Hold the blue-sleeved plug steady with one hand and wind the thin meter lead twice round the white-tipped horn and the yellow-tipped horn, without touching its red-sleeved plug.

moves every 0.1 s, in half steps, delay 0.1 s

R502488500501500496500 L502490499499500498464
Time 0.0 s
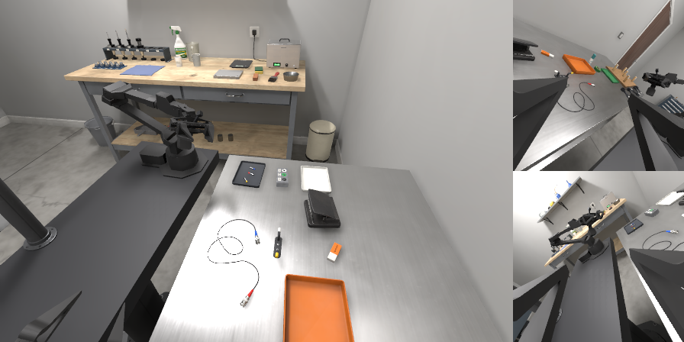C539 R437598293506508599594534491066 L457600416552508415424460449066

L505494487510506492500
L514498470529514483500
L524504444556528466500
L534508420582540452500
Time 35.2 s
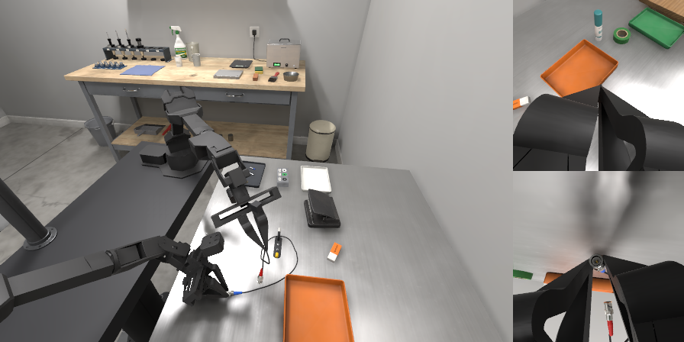C539 R481655318570569481490536593013 L504611323538570440410515460000

L611482445454490470500
L631470518470482480500
L644466583489476493500
L635462635509472506500
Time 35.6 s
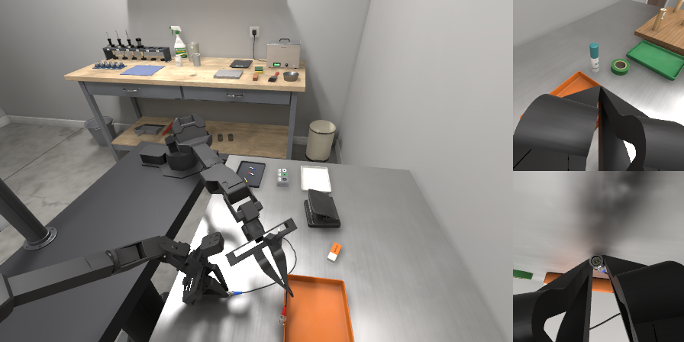C539 R481655318570569481490536593013 L517616305547551428412518456000

L611462659522472518500
L574448667526476521500
L544430661522478518500
L518428659512480511500
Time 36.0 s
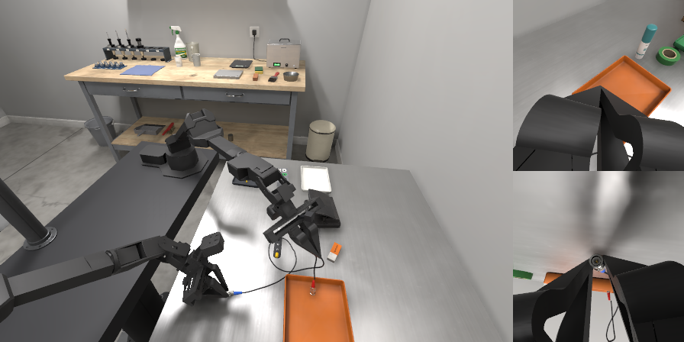C539 R481655318570569481490536593013 L536620327551564442418516445000

L501428661503482503500
L489430666497482497500
L485434669494482492500
L484446671494480492500
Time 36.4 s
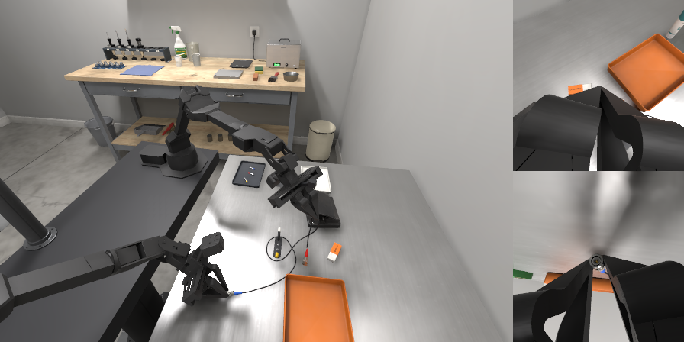C539 R481655318570569481490536593013 L537617352551572453423514438000

L488462672494478492500
L493480667496474493500
L501494663496472493500
L507516654496472493500
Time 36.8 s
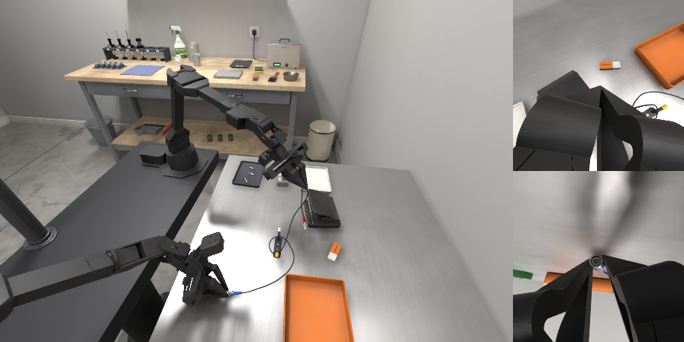C539 R481655318570569481490536593013 L534617378556572459430515430000

L510538641496474493500
L506566617497478495500
L503550579
L501520539497492495500
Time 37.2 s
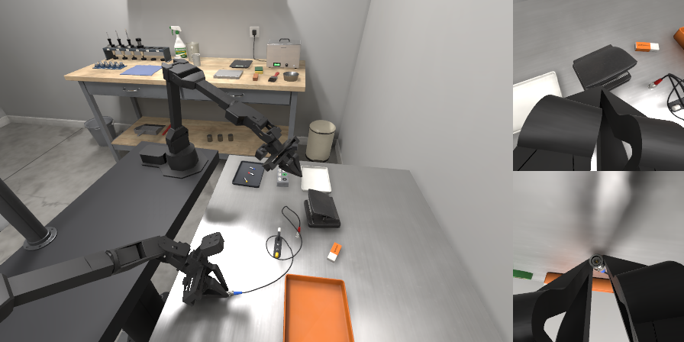C539 R481655318570569481490536593013 L535627401561572467441515421000

hold
hold
hold
L505476497
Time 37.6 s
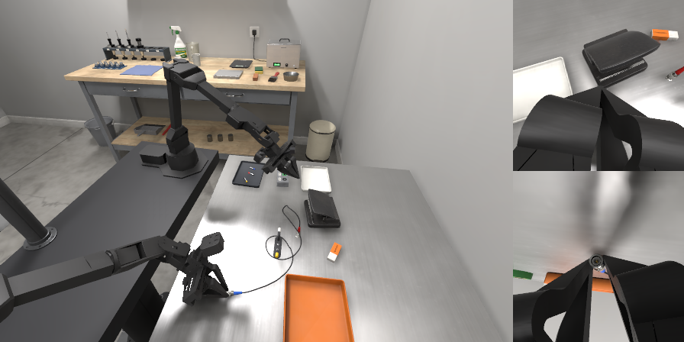C539 R481655318570569481490536593013 L534632406562572470443515419000

hold
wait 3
L497476487510516486533
L492474475525534475500
L481474460543560461500
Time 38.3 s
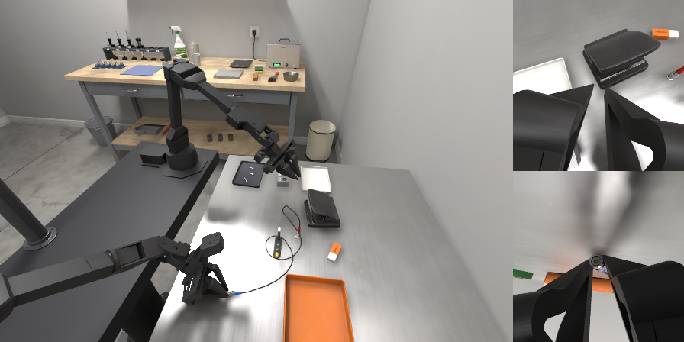C539 R481655318570569481490536593013 L535632406562572470443516420013

L472472448557578452500
L468468447565588446500
L467460449566592442500
L469458451566592440500
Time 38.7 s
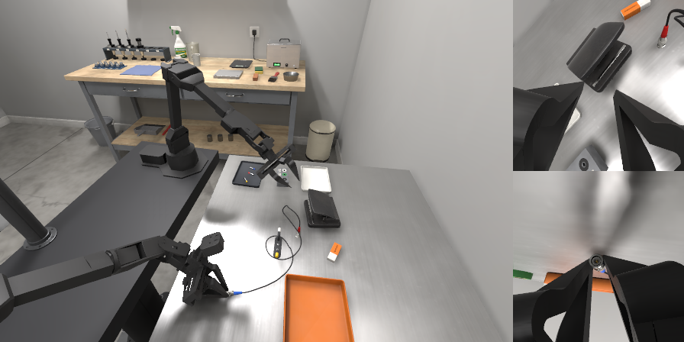C539 R481655318570569481490536593013 L530633399564569466424553464033

L470460453566592440500
L471464452566592442500
L471466452566592442500
L471464452563590444500
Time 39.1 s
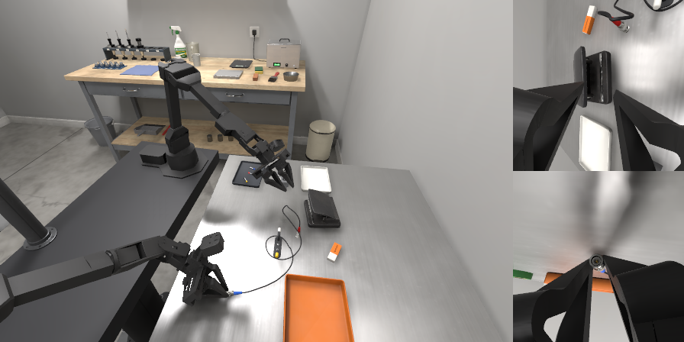C539 R481655318570569481490536593013 L526632392564566459442575531033

L471464450563590444500
L468462447563590446500
L466462444561586447500
L470458445551576451500
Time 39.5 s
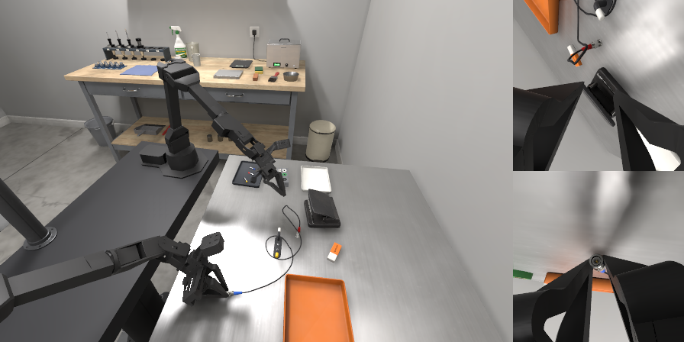C539 R481655318570569481490536593013 L521632386558567454492561579033

L475456451541562459500
L486458464526542471500
L496462476
hold
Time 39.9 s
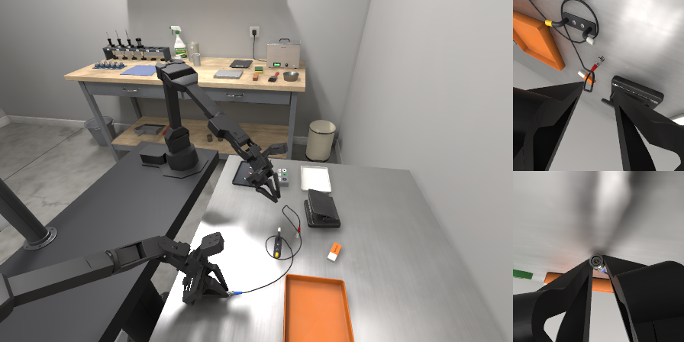C539 R481655318570569481490536593013 L516631380554568451529539587033

L505466489
L507468487
L513476481
L523486473
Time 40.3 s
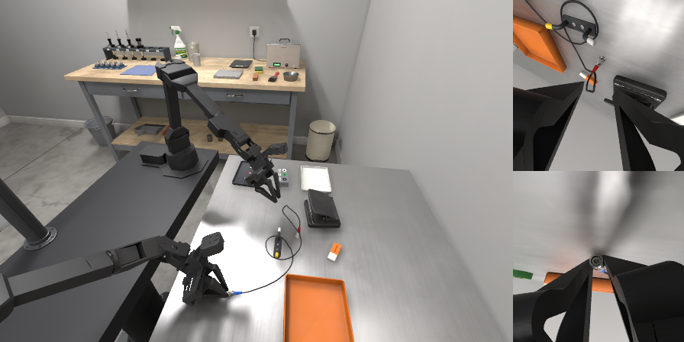C539 R481655318570569481490536593013 L516631380554569451531537587033

L530500464
L532504461
L530502462
L525496467
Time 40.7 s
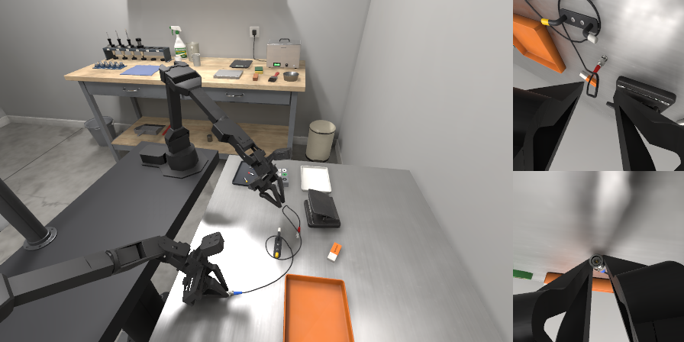C539 R481655318570569481490536593013 L520634377554568451531537587033

L516490475
L511482480
hold
L506474485495500495467
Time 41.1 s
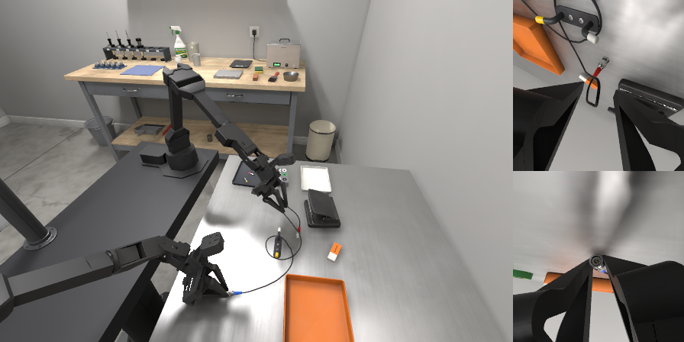C539 R481655318570569481490536593013 L522636375554568451531537587033

hold
L505476487
L505476487495502495500
hold
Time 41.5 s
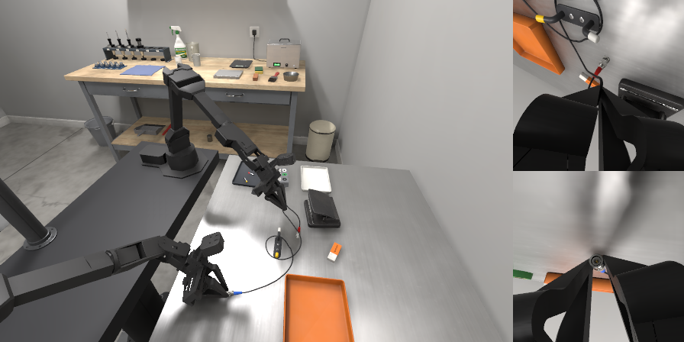C539 R481655318570569481490536593013 L522636375555568451531537587001

hold
hold
L511472505500496502500
L517466525504492507500
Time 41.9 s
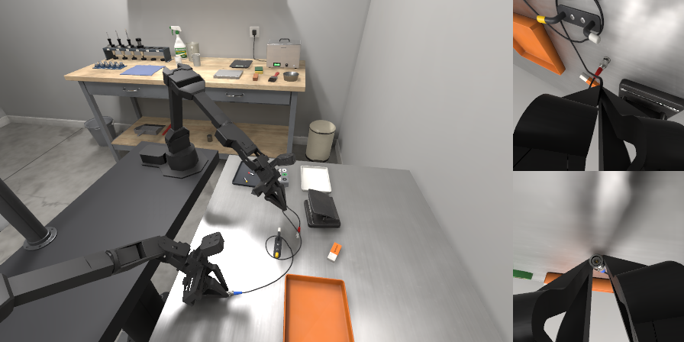C539 R481655318570569481490536593013 L522636374554568451531538587001

L528458554501482511500
L538448586497474505500
L546440606490468500500
L543444618488466497500
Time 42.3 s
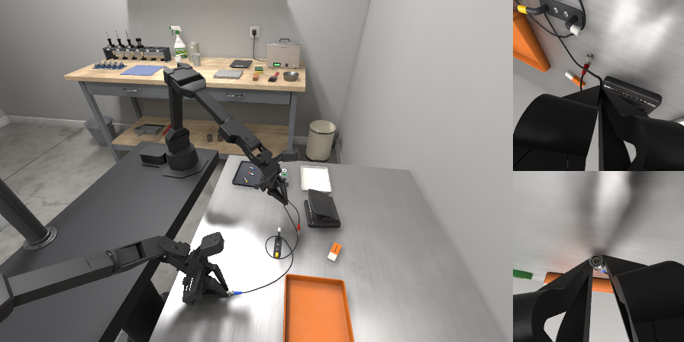C539 R481655318570569481490536593013 L525636382553574458520537591001

L536462618489466501500
L535474616491466502500
L534488613493466504500
L532502611492466506500
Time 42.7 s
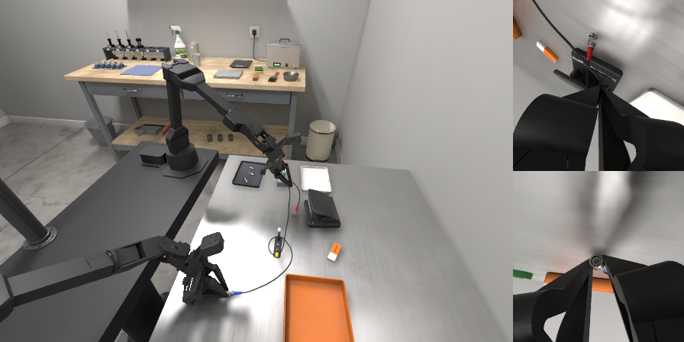C539 R481655318570569481490536593013 L530634400557575465503540591001

L529514598494466509500
L523520580491468510500
L510524544491476510500
L499530512493484511500
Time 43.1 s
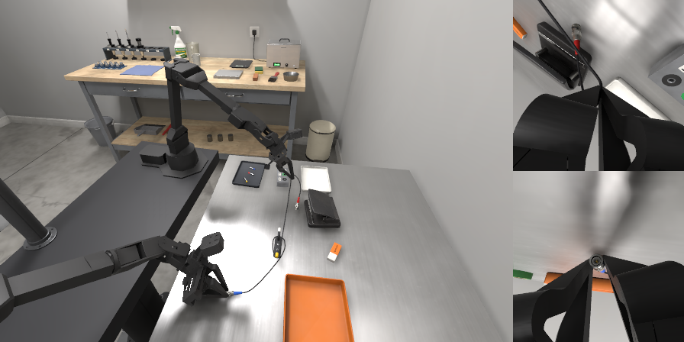C539 R481655318570569481490536593013 L532639413557577472485543589001

L498520500
hold
hold
hold
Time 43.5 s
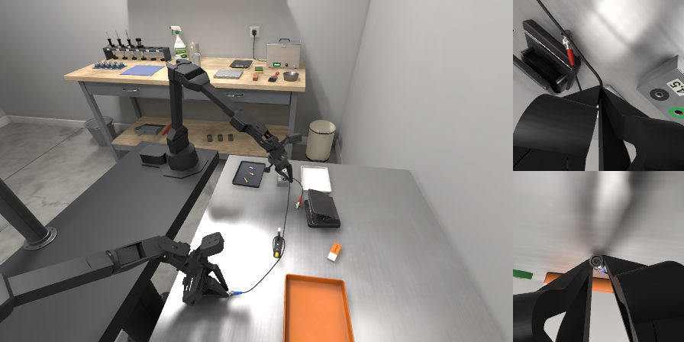C539 R481655318570569481490536593013 L532643414554580474478544587001

hold
hold
hold
hold
hold
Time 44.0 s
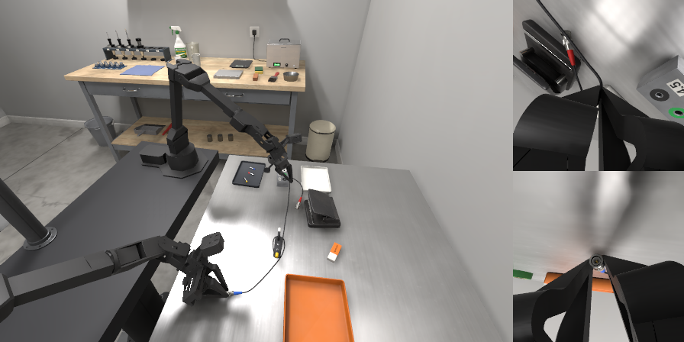C539 R481655318570569481490536593013 L532643414555580474478544587001

hold
hold
hold
hold
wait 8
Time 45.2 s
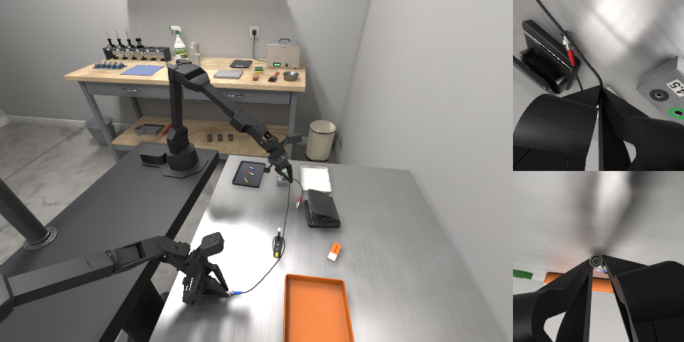C539 R481655318570569481490536593013 L532643414554580474478544587001

hold
hold
hold
hold
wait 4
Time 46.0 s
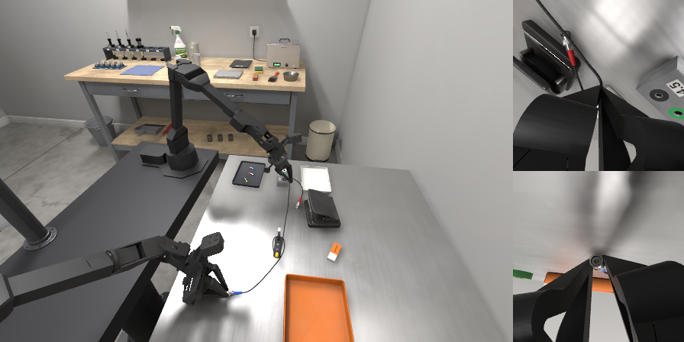C539 R481655318570569481490536593013 L532643414554580474478544587001

hold
hold
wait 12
L498502483496498501500
L485516468492496506500
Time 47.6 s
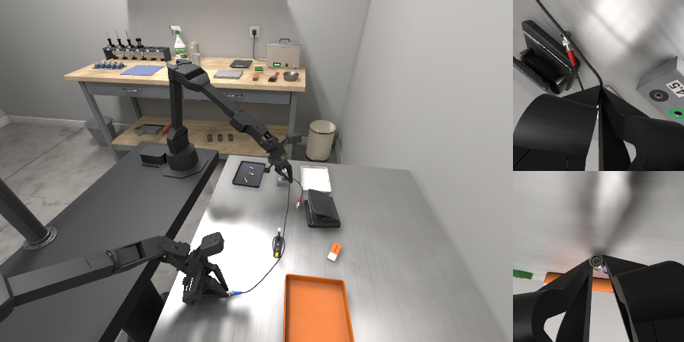C539 R481655318570569481490536593013 L532644414554580474478544587001

L454522460486486515500
L419520459478478521500
L395510468473470524500
L386488476471466524500
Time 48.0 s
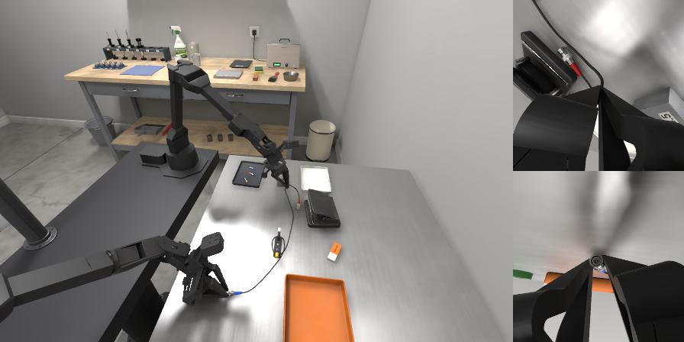C539 R481655318570569481490536593013 L526649410549583473468546583001

L387472472468464521500
L387470466466464520500
L390470454464466520500
L393466440462466519500
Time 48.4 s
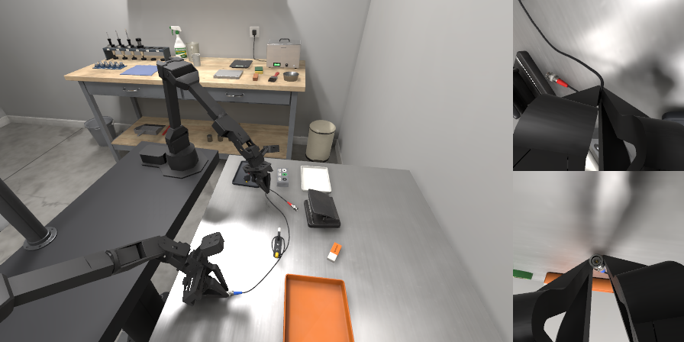C539 R481655318570569481490536593013 L508650407542585470444551566001

L403456426460466519500
L412444416458466518500
L427432405457468516500
L441426399455470516500
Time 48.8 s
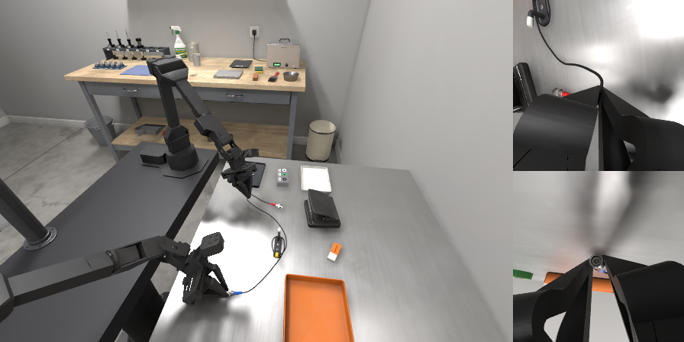C539 R481655318570569481490536593013 L493647398539584462428553544001

L459420393455470516500
L477412385453470515500
L495406379451468515500
L508408378454468518500
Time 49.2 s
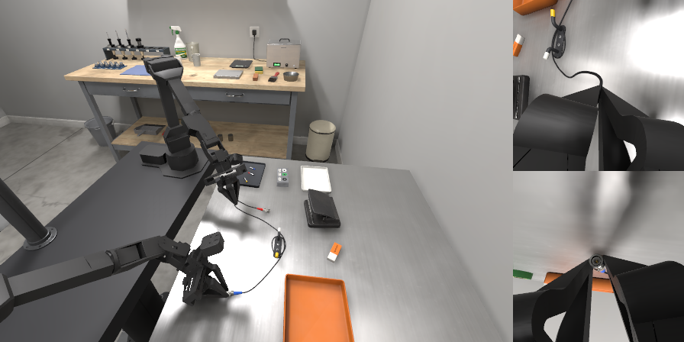C539 R481655318570569481490536593013 L483639382537579450414549513001

L522414380460468519500
L533420383466470520500
L541428385472472522500
L547436386476474523500
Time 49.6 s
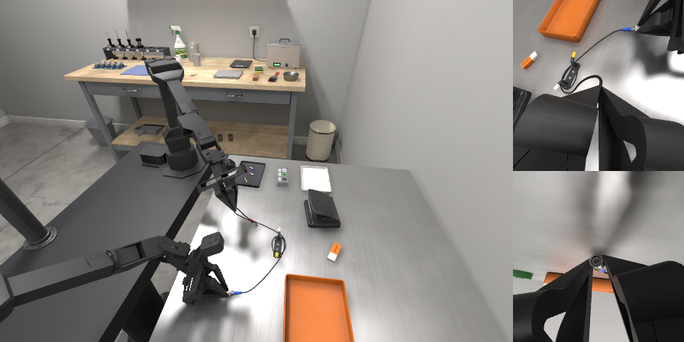C539 R481655318570569481490536593013 L485628364539571442409538486001

L551444385481476520500
L553454385483478518500
L555462386484482515500
L554470390487486511500
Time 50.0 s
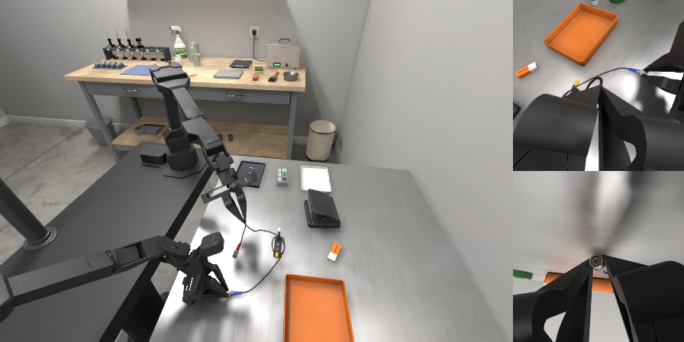C539 R481655318570569481490536593013 L492623350538571441408525470001

L549476401488488507500
L539480419491492504500
L523478442491496502500
hold
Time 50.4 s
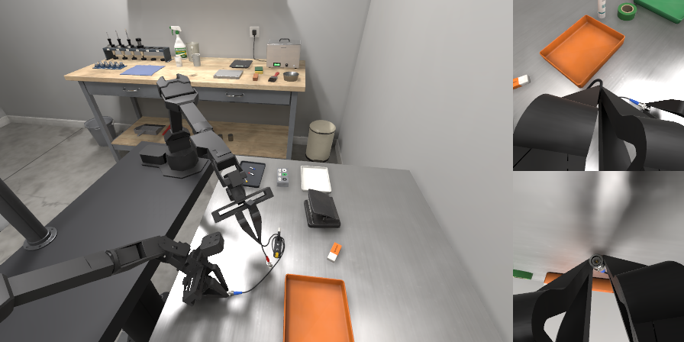C539 R481655318570569481490536593013 L502622334538571441410516460001

hold
L498468485493500496500
hold
hold
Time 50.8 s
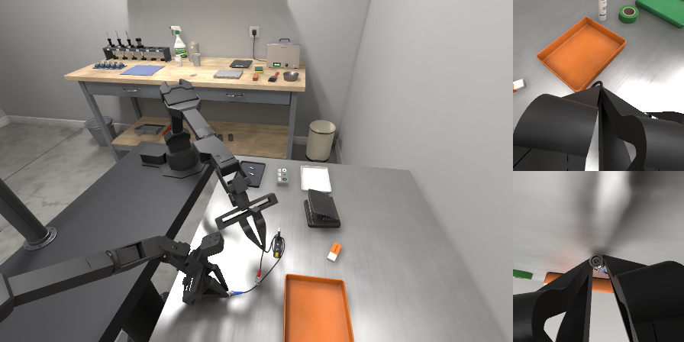C539 R481655318570569481490536593013 L504623331538571441410514460001

hold
hold
hold
hold
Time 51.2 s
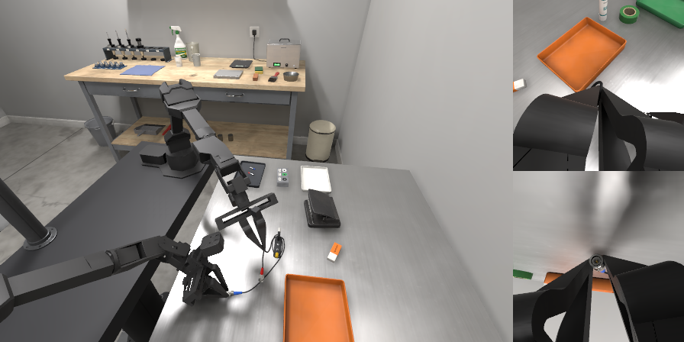C539 R481655318570569481490536593013 L504623331538571441410515459001

hold
hold
hold
hold
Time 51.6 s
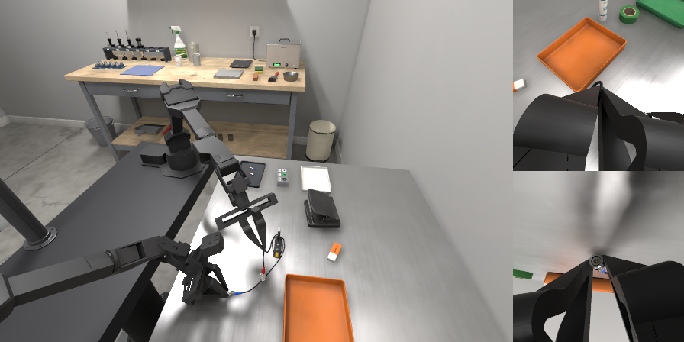C539 R481655318570569481490536593013 L504623331538571441410515459001

hold
hold
hold
hold
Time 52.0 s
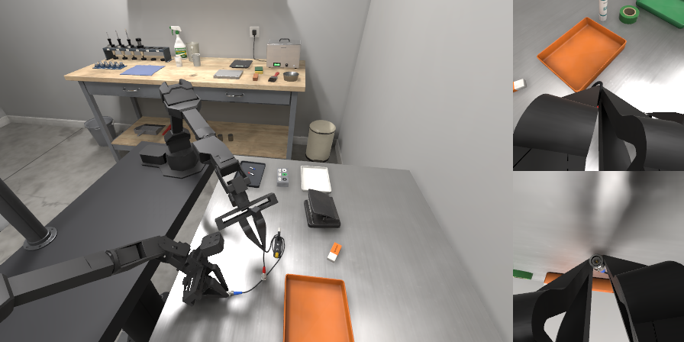C539 R481655318570569481490536593013 L504623331538571441410515459001

L500470485499514489500
L500470484503528478500
L504472483511546466500
L510474484515558458500
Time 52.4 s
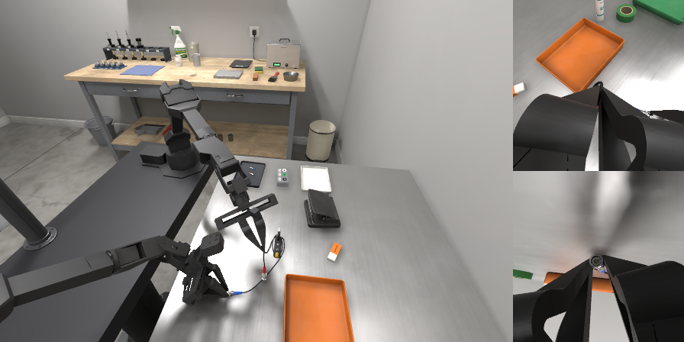C539 R481655318570569481490536593013 L503623330537571441408519466001

L516476485518566453500
L518480484518570451500
L516492477516572451500
L512506470514570454500
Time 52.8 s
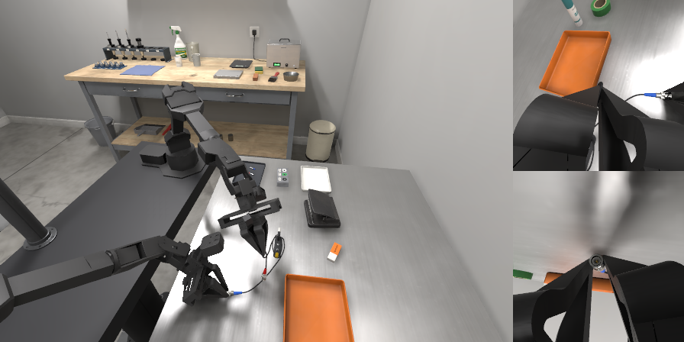C539 R481655318570569481490536593013 L504624328531572438410543504001

L507522463512564460500
L504534458508554467500
L502540457506544475500
L500544459503536480500
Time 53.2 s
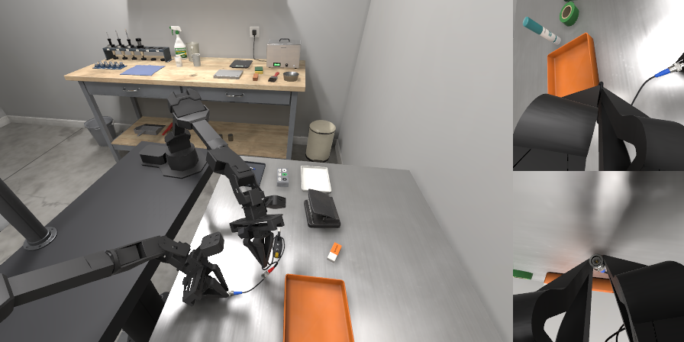C539 R481655318570569481490536593013 L505631324523573435431559542001

L497546464501528486500
L494546468500520490500
L493536471500514494500
L492522473498510493500
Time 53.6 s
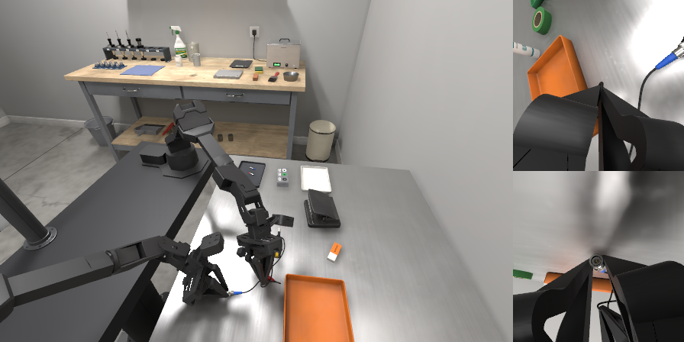C539 R481655318570569481490536593013 L505642320518574435443561555001

L492502475
hold
hold
hold
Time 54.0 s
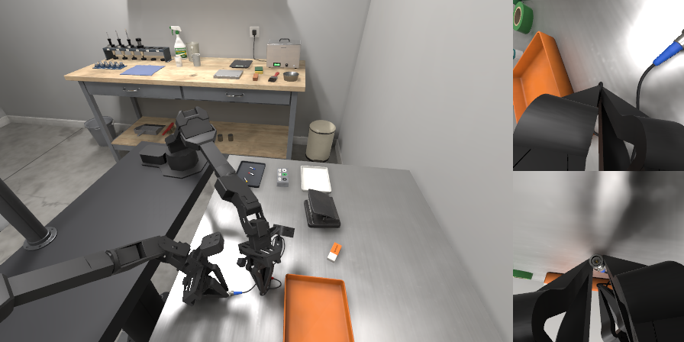C539 R481655318570569481490536593013 L504651319516576437446560559001

hold
hold
hold
hold
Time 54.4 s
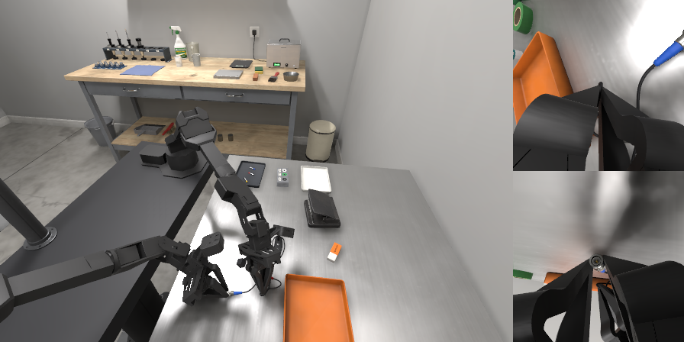C539 R481655318570569481490536593013 L504651319516576436447561559001

hold
hold
hold
hold
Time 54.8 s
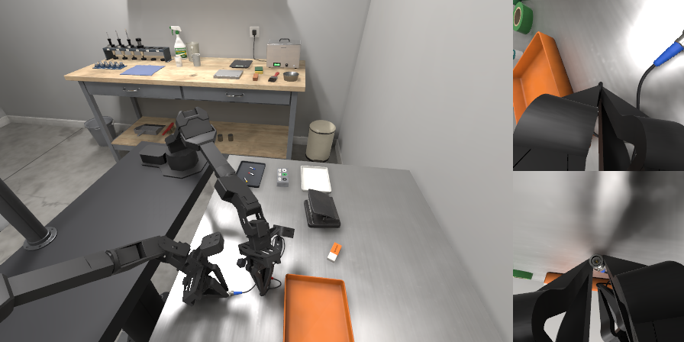C539 R481655318570569481490536593013 L504651319516576436447561559001

hold
hold
hold
hold
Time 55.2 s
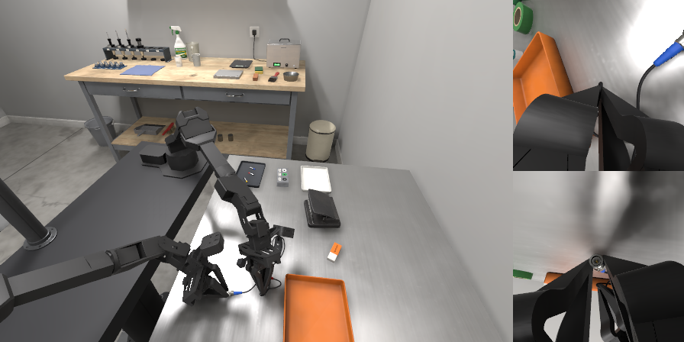C539 R481655318570569481490536593013 L504651319516576436447561559001

hold
hold
hold
hold
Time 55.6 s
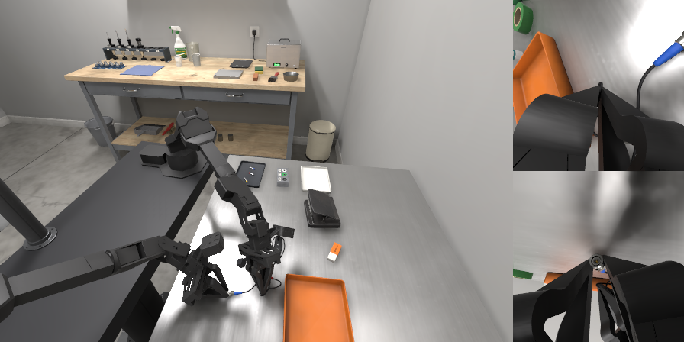C539 R481655318570569481490536593013 L504651319516576436447561559001

hold
hold
hold
hold
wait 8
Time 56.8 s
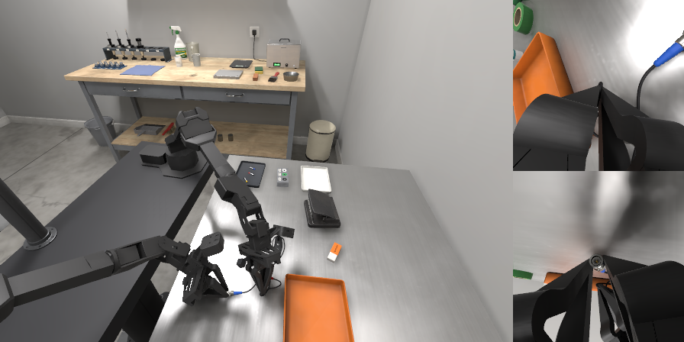C539 R481655318570569481490536593013 L504651319516576436447561559001

hold
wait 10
L496466484495504497521
L496462484495504497529
L496450491
